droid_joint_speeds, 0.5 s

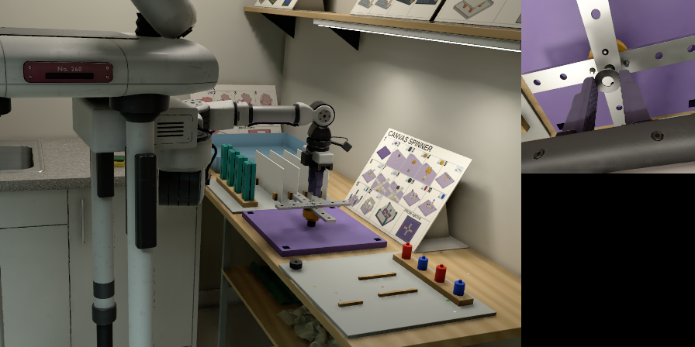R joints -71 101 88 88 79 92 -11, 744 246 131, 0 0 -100, -11 -99 0, 25. Torso joints 687. Base. Camera -192 -1187 644, 45 85 -27, 89 -45 6

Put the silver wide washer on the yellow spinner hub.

[-0.01, -0.05, 0.05, 0.04, 0.05, -0.06, -0.02, 1.00, 0.000, 0.000, 0.000, 0.000]
